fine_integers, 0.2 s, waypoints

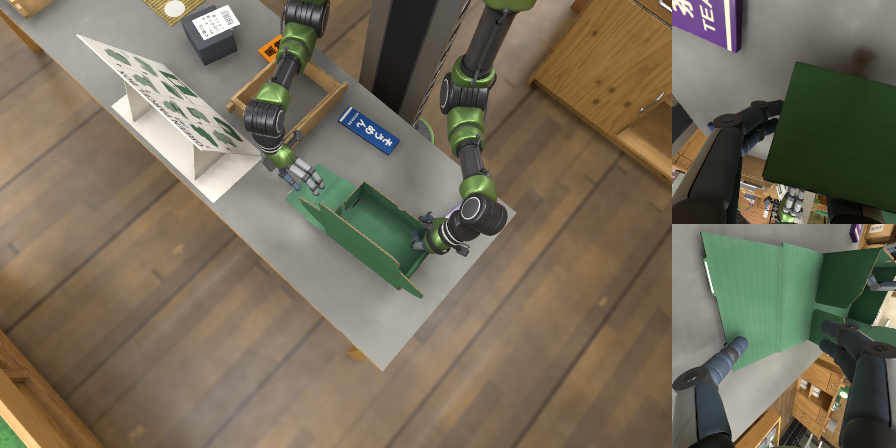R 491 27 57, 8 76 -65, -4 65 76, 80, tips 0 -49 145, 12 47 146, -12 48 147. L 434 332 66, -19 -37 -91, 98 -4 -19, 0, tips 0 6 144, 12 -6 145, -12 -9 145. Base. Camera 837 281 1167, -26 -12 -96, -54 84 5
49118,2734,5745,-95,27705,12761,7976,0,-4942,14514,1152,4736,14638,-1152,4751,14651,43392,33223,6629,20900,20793,-6125,0,0,598,14398,1152,-608,14463,-1151,-941,14468,0,0,0

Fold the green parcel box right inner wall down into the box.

49406,3981,6192,-129,26801,14610,8004,0,-4842,14514,1151,4771,14638,-1151,4786,14651,43422,33102,3845,20794,20793,-6105,0,0,-1762,13027,1152,1865,12960,-1151,1371,13065,23,-10,2
